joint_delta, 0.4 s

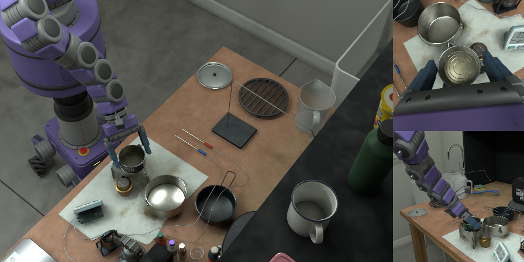R joints 2 15 30 33 13 -14 117, 584 -98 968, 63 -13 -77, -20 -98 0, 94. Torso joints 200. Base. Camera 1352 -549 2306, -43 40 -81, 66 75 2

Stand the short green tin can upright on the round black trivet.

R500499499501504500499500 B500500500
